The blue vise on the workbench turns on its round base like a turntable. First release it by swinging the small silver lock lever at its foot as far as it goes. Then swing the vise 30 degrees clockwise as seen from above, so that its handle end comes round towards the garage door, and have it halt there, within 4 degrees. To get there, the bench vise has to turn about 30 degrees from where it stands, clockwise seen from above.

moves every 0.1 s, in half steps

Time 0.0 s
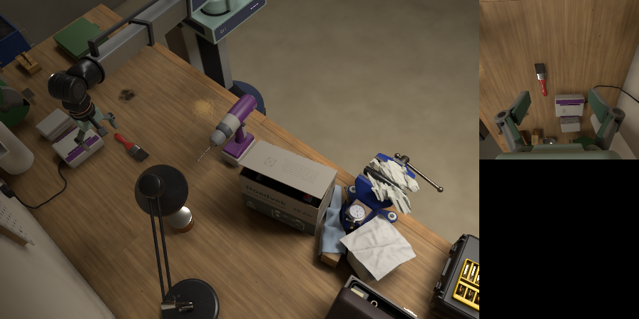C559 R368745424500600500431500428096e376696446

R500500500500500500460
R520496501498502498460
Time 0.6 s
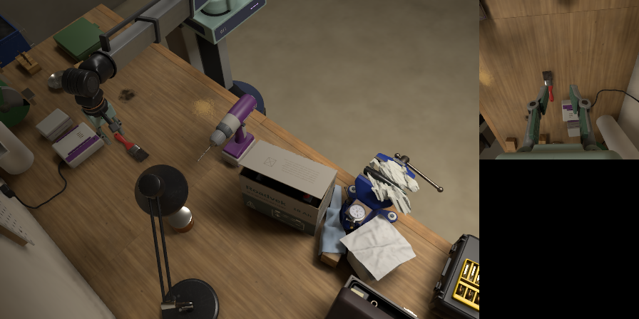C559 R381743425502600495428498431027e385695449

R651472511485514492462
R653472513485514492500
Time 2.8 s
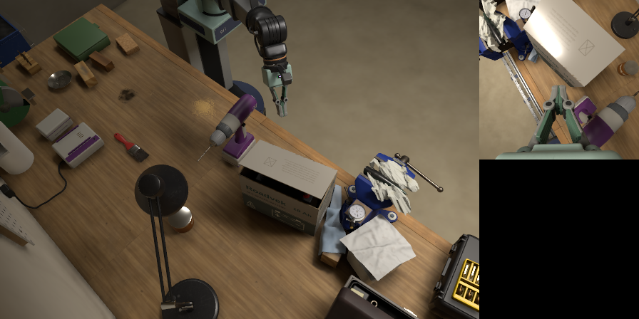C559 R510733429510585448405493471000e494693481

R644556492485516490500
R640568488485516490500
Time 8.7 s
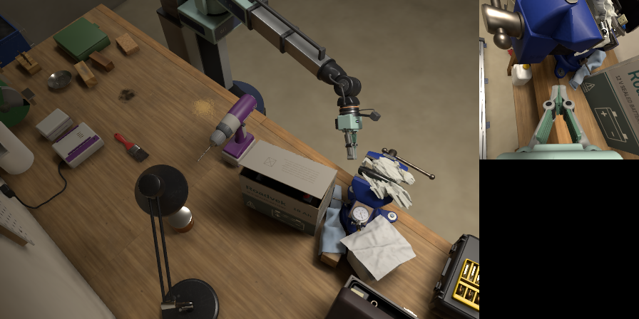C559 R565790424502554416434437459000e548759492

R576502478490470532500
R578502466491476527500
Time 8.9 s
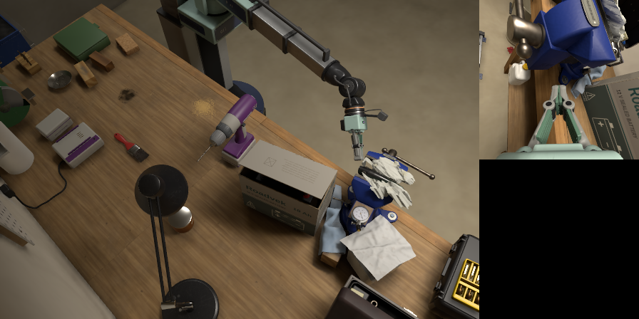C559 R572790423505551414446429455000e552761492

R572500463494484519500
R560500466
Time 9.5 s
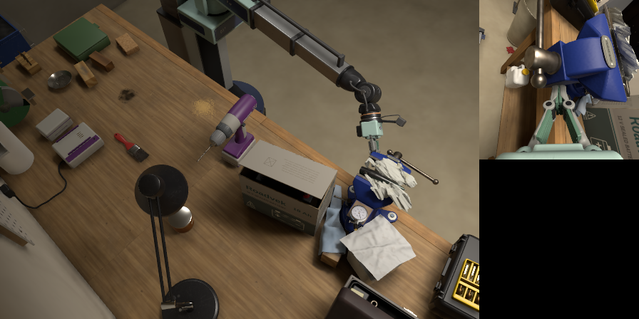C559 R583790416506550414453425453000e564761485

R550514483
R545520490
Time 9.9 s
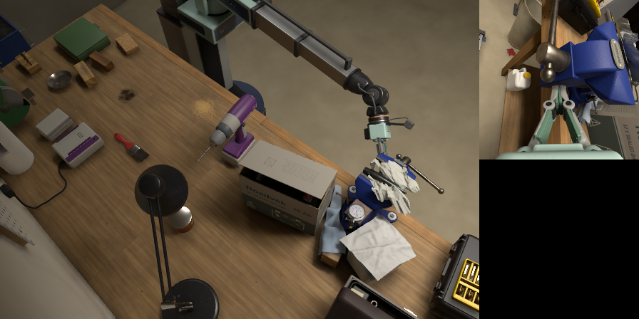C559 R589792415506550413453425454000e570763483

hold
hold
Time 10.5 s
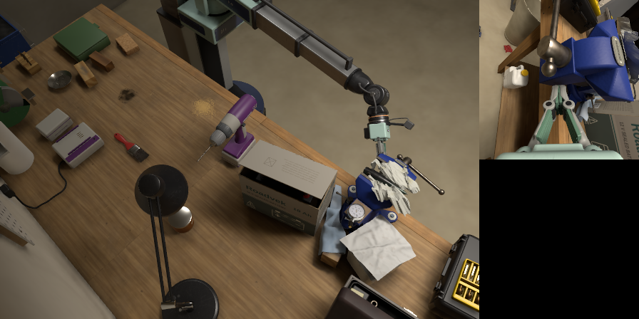C559 R587792416501549413457421456000e570763484

R403468514493520539500
R399470499495524543500
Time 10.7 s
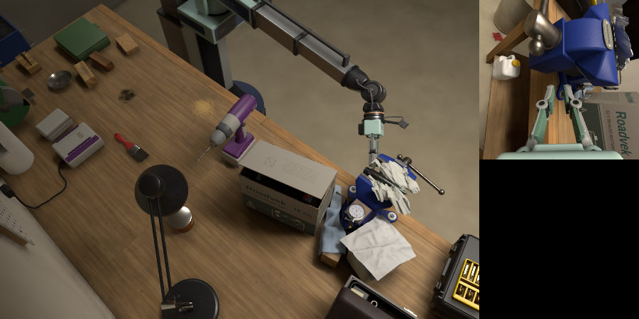C559 R579789417492547412463417459016e568762486

R401474482495528543500
R403478466497530543500
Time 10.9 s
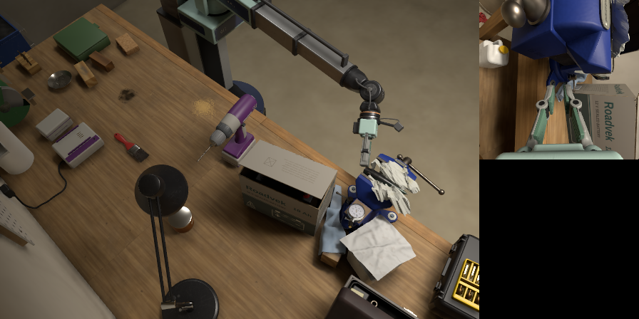C559 R571787416481544413470412462016e567761486

R407482451499530540500
R419496438500524532500
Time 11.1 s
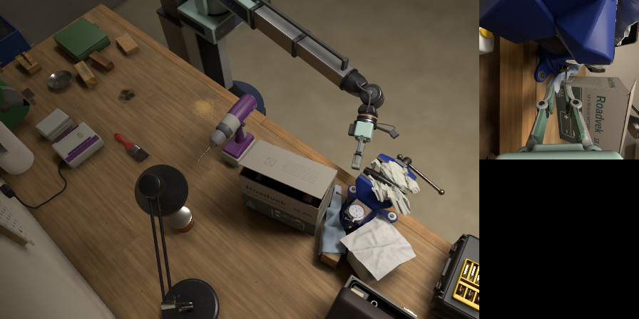C559 R564786412469542414477410464016e566761482

R437508430501518522500
R452518427500510512500
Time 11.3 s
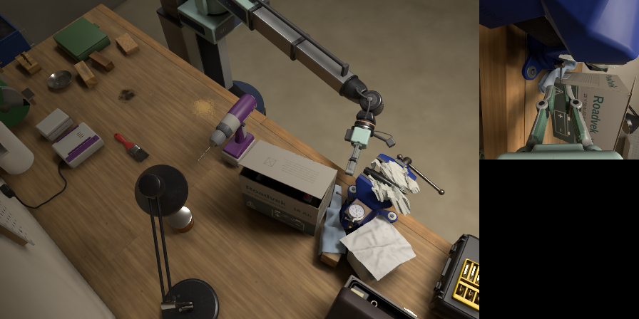C559 R559786407463540416481408465016e566763476

R467522434
R482518454
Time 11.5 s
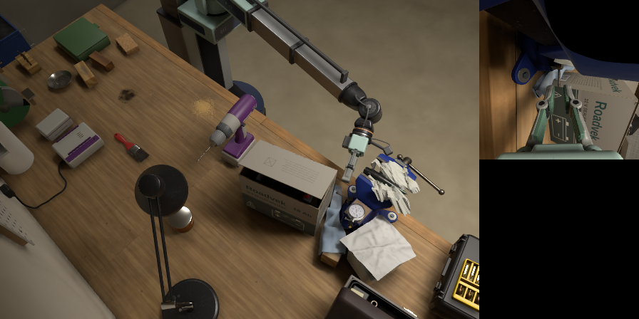C559 R557788402461539417482408465016e564764470

R491512475
hold
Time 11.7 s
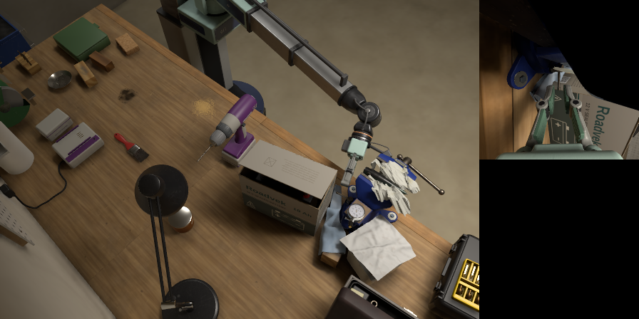C559 R556789400461539417482408465016e564766468

hold
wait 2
R495506489
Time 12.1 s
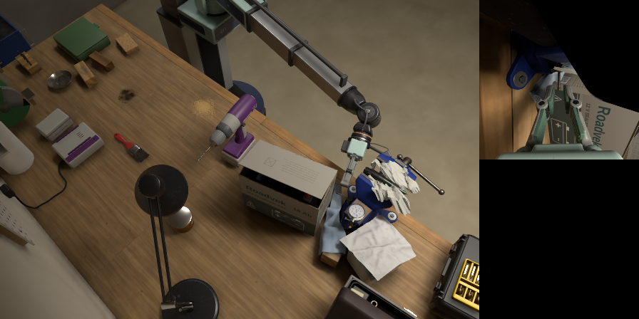C559 R556789400461539417482408465016e563766467

R491512477
R485516466500502500500
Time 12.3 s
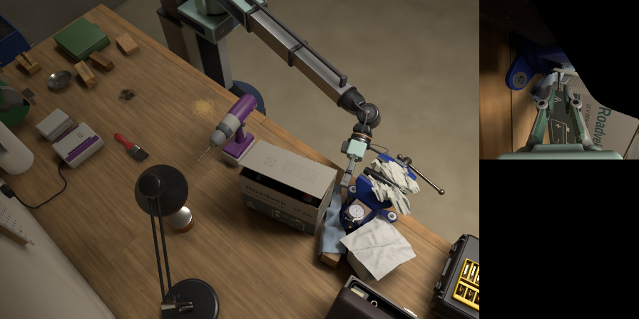C559 R555790399461539417482408465016e563766466

R485518462
R485516464
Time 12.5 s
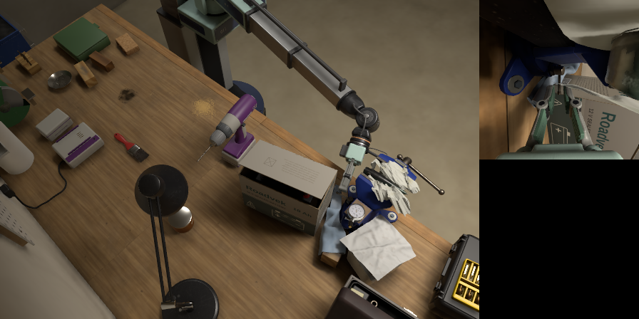C559 R554791396461539417481408465016e562768464

R486514468
R489510477
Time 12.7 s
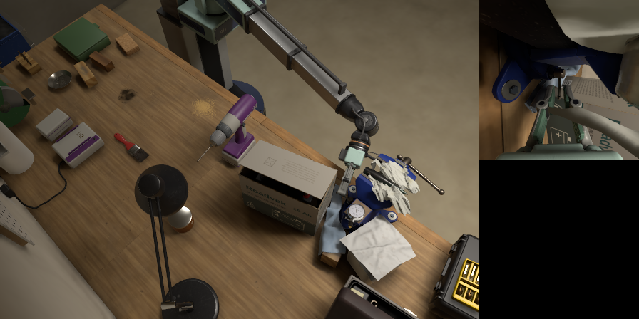C559 R553792393460539417481408466016e562769461

hold
hold
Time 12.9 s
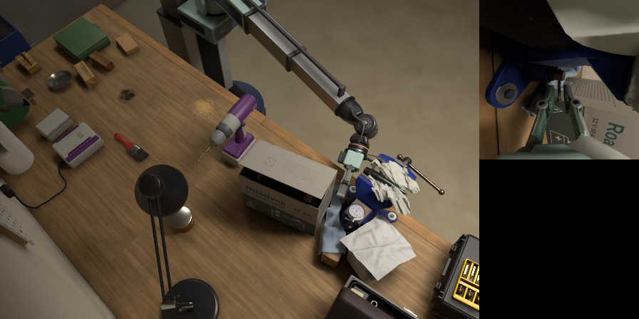C559 R552793392460539417481408466016e561769460

hold
R500500500500500500484
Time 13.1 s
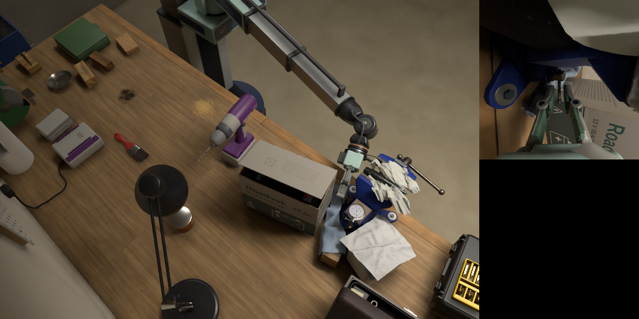C559 R552793391461539417481408466016e561769459

hold
hold
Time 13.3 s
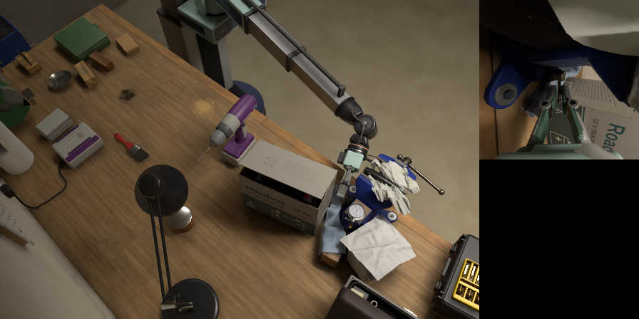C559 R552793391461539417481408466007e561769459

hold
hold
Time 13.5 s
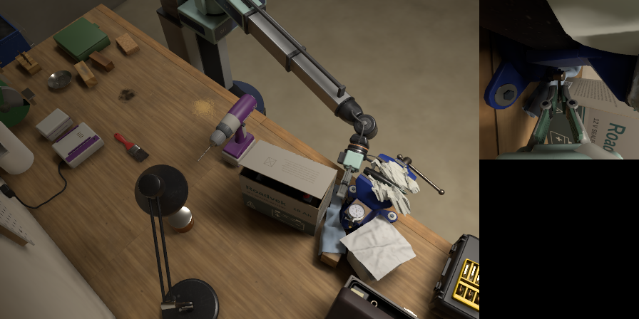C559 R552793391461539417481408466007e561770460

hold
R500500498502494502500
R498500498500488502500
R498500496500478502500
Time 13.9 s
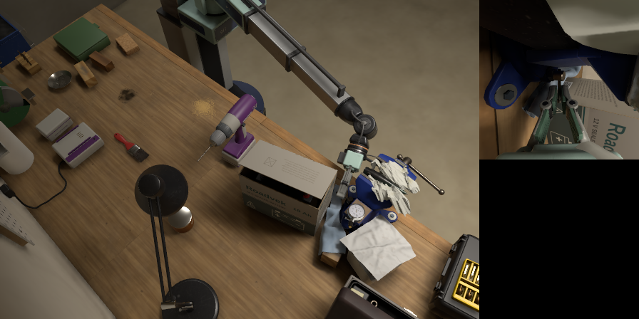C559 R552793391461539417481408466007e560769460

R495500493501470504500
R495500493501464504500
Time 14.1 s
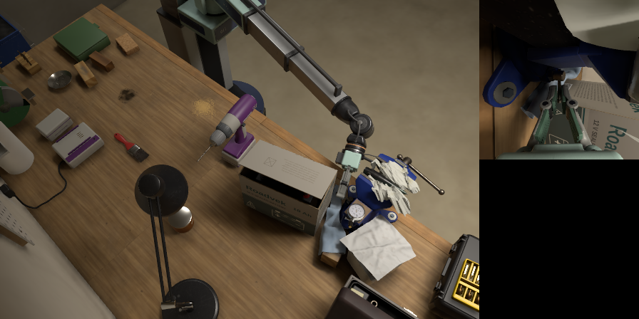C559 R552793391467539414483408465007e557770461

R495500491501462504500
R495500491501460504500
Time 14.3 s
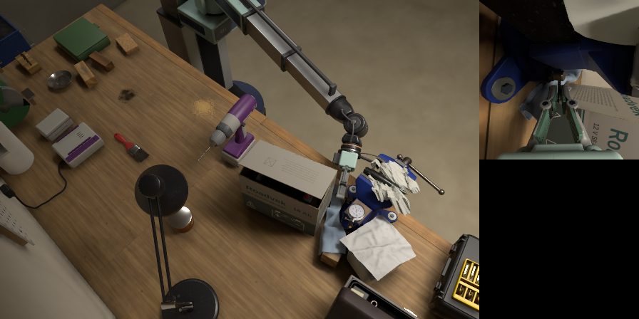C559 R551793390475539411486408464007e553770462

R495500491501460504500
R495500491500462502500
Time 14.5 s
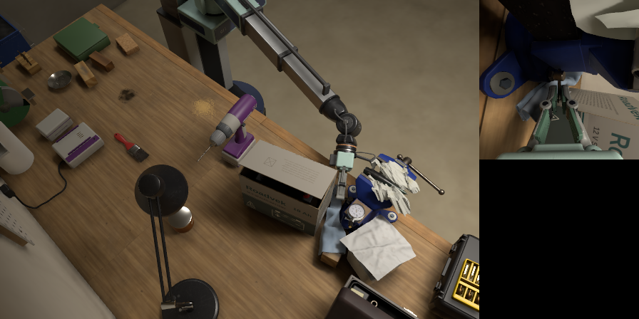C559 R551793390481539410489408463007e547770463

R497500490500464502500
R497500490500466502500
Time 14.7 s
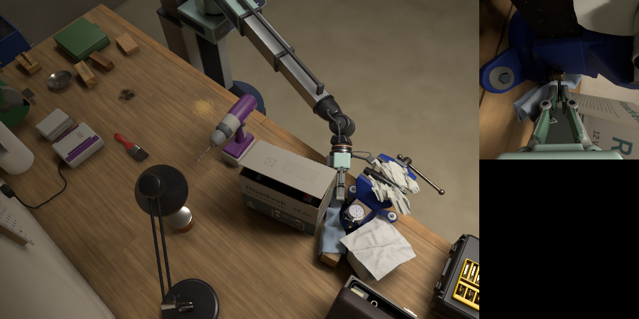C559 R551793389492539408493408461007e543769463

R497500492501470504500
R499500492501476504500
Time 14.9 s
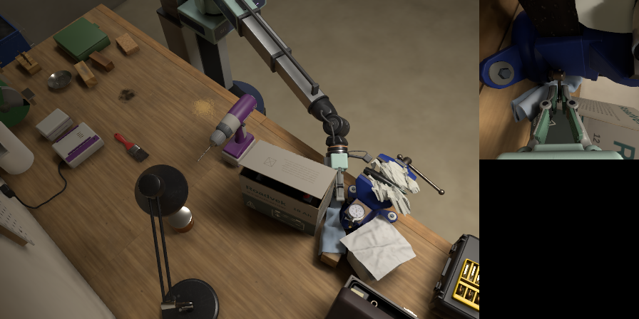C559 R550793389499539408496408461007e539769463

R499500494499480504500
hold
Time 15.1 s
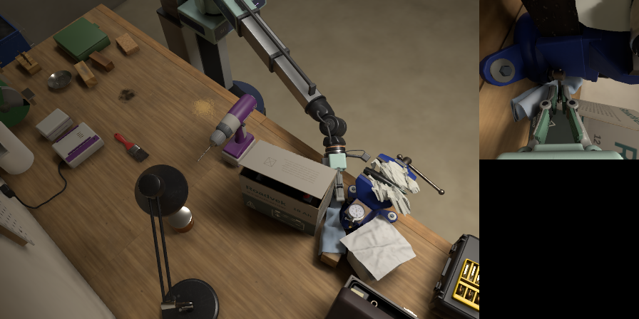C559 R550793389503539408497408461007e537769463

R499498494
hold
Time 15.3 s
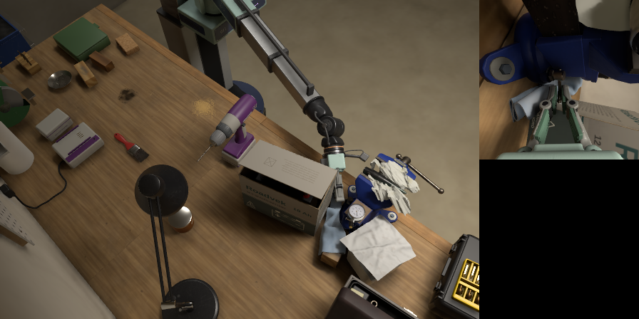C559 R550793388505539408498408461007e535770463

hold
R501498496501494506500
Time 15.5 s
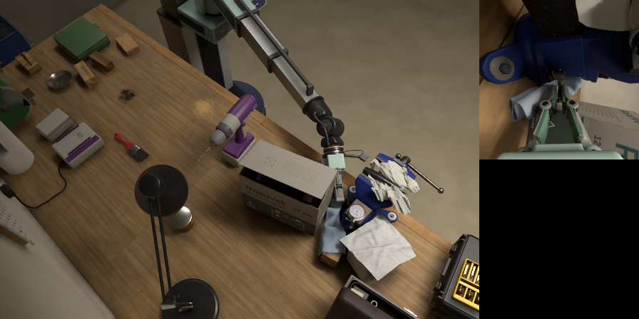C559 R550793388506539408498408461007e535770463

hold
hold
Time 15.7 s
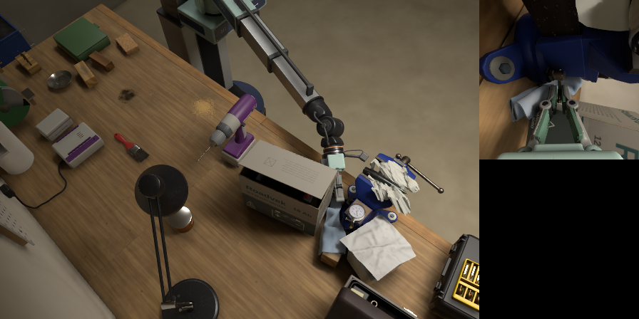C559 R550793388506539408498408461007e535769463

hold
R501498496499494506510
R501498496499494506509
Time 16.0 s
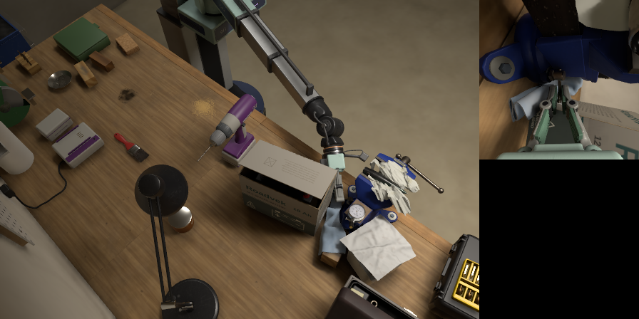C559 R550793388506539408498408461007e535769463

hold
hold
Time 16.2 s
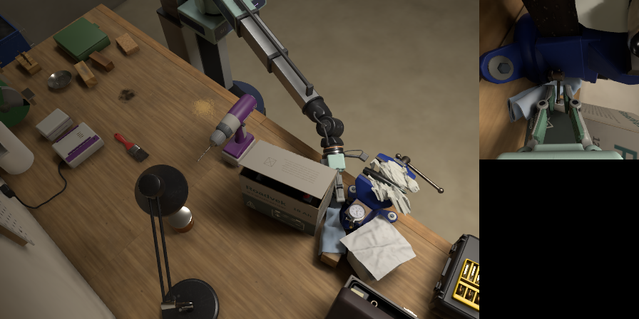C559 R550793388506539408499408461015e535769462

R501500504
R497490527
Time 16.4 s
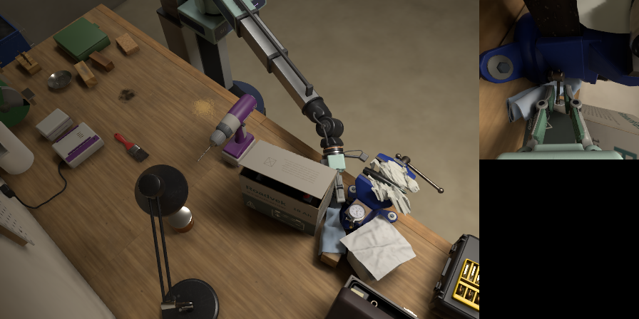C559 R550793388507539408501408461016e535769462

R499480553
R510476581
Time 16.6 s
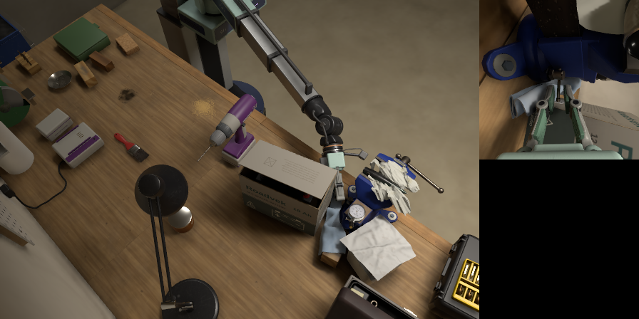C559 R550792390507539408501408461016e534768465

R529478601
R552492610
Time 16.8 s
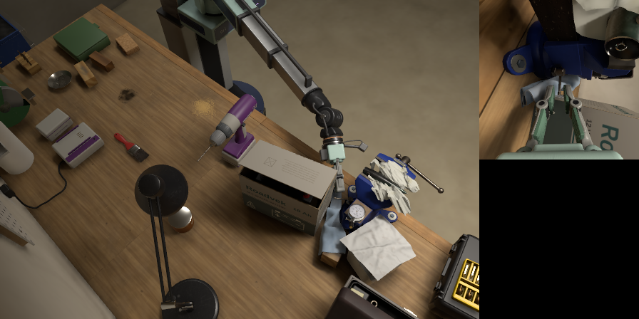C559 R552790397507539408501408461016e535767472

R573504614500500500484
R587512616
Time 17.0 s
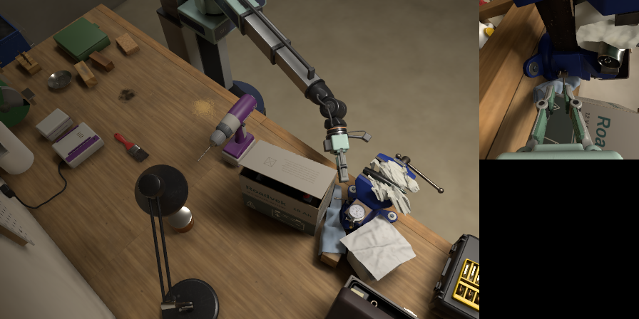C559 R556790406507539408501408461016e539766480

R595516613
R601516598
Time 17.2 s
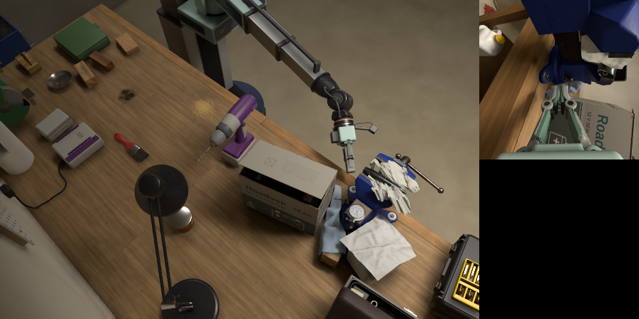C559 R564791415507539408501408461000e545767488

R604516573
R600512527
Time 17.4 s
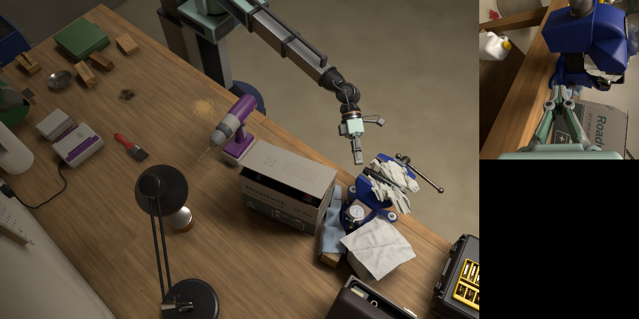C559 R571792422507539408501408461000e552768494

R591508486
R578504460
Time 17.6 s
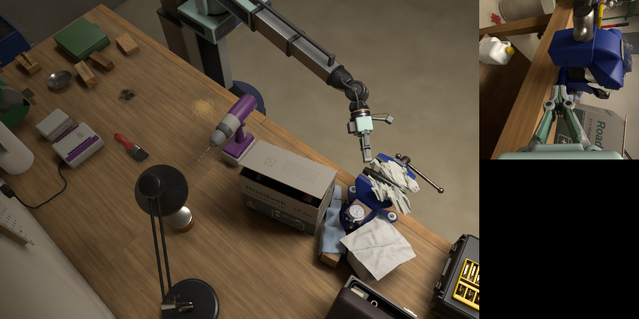C559 R579793422507539408501408461000e559769494

R566502449
R554500453
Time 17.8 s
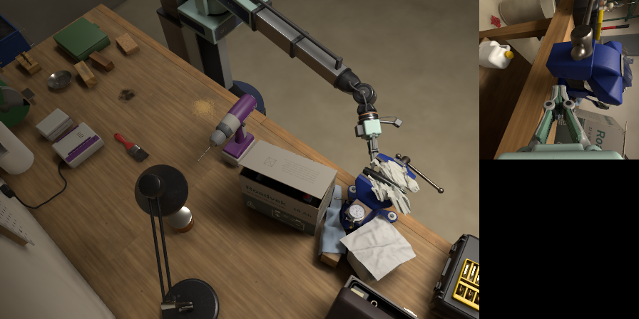C559 R584793418507539408501408461000e564769490

R547498458
R544500462
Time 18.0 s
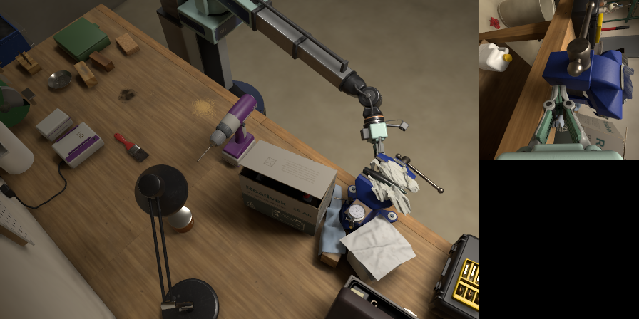C559 R587793416507539408501408461000e568769486

R542500464500500500500
R545500458
